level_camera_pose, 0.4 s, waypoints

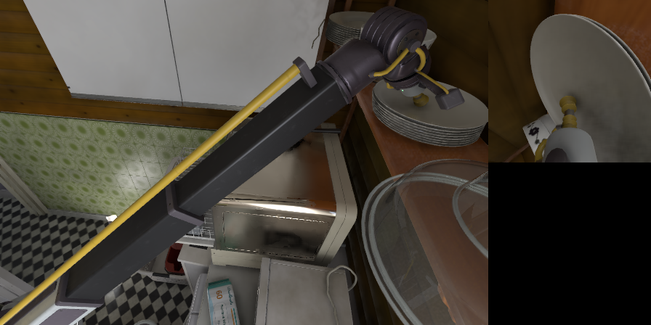R 355 244 434, 70 68 22, -59 72 -37, 40. Camera 2006, 1 69 72, 100 -2 0
R589561359570568522441572463040

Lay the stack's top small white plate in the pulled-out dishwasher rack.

R588562358568570521439570463040
